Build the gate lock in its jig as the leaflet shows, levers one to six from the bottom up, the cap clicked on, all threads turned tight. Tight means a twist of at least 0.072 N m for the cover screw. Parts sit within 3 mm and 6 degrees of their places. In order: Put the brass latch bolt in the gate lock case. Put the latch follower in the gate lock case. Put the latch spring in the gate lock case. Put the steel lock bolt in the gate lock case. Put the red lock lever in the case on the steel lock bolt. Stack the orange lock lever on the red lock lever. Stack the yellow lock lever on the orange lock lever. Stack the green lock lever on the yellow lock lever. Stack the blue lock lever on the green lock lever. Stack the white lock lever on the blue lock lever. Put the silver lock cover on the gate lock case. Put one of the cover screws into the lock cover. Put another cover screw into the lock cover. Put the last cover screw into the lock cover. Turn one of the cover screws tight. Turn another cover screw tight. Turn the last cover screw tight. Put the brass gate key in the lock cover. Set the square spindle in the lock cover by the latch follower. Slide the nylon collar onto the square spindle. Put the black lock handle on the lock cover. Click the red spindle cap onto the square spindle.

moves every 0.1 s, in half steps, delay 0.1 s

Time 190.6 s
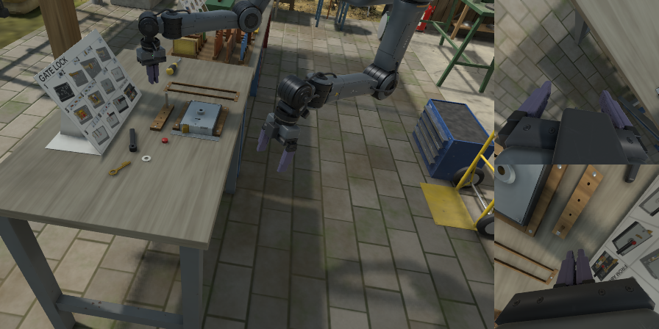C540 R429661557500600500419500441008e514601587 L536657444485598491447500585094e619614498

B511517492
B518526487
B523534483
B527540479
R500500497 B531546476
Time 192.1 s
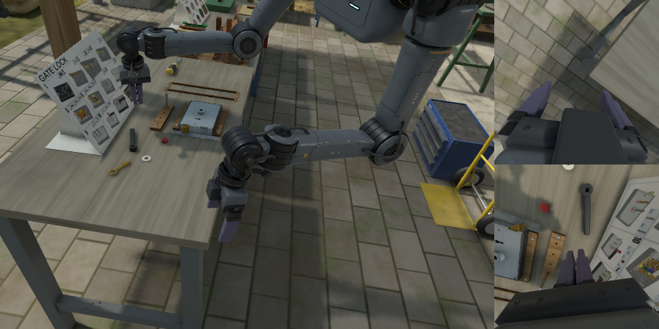C540 R423661516500600500408500462008e513601527 L499657381483598495469500595094e595614416

B511519491
B505510495
hold
hold
hold
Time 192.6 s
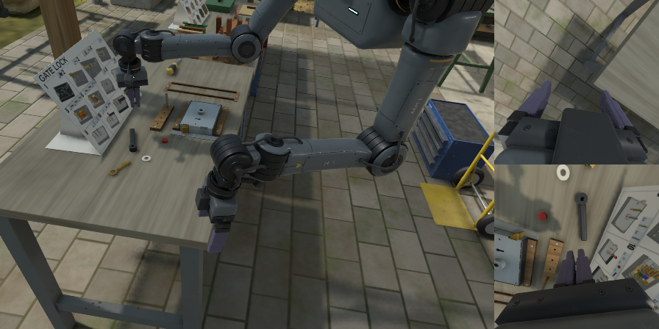C540 R422661512500600500407500464008e512601519 L495657375483598495471500596094e590614406

hold
hold
hold
hold
R506500500501486504500
R511500501502472509500
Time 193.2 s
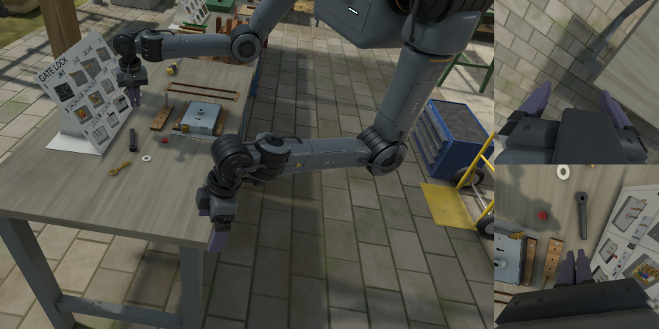C540 R422661512499600500407499463008e512601519 L495657376483598495471500596094e590614406

R518502500503456513500
R520500498507444517500
R523500501510438521500
R524500500511436519500
R524498500514436519500
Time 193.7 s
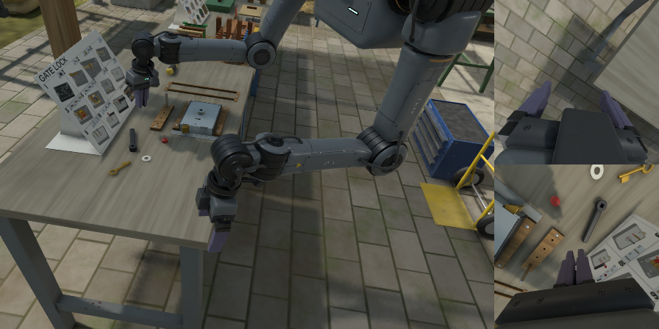C540 R427661513483599503437492423008e524608523 L495657375483598495471500596094e590614406

R524498500517438520500
R525500502520438517500
R525498502523438517500
R523496501526440517500
R524498500529440517500
